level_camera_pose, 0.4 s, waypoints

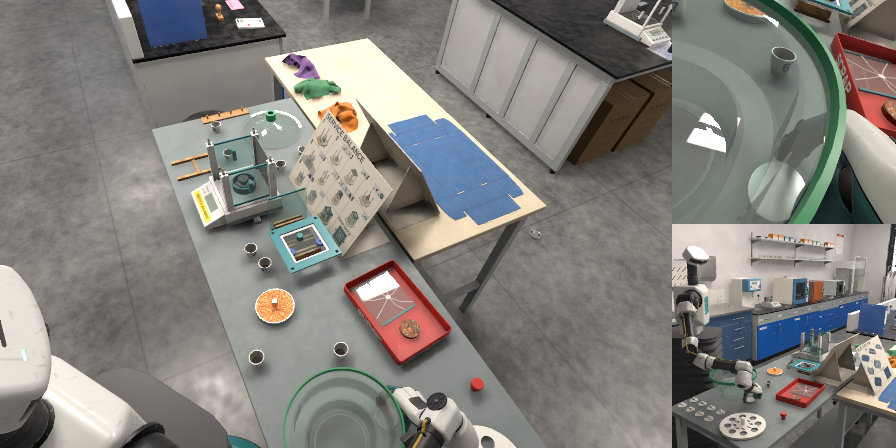R 196 1106 314, -34 94 -6, -30 -5 95, 56, tips 16 8 124, 24 79 125, 6 80 125, -10 40 66, -21 39 60. Base. Camera 1123, 5 76 64, 100 -6 0
R549777329466594494470495595056t500500500i500500500m500500500r500500500l500500500 B500500500

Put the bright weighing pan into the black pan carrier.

R549777329465594495470494595037t499510500i500494499m500496499r500501498l500500498
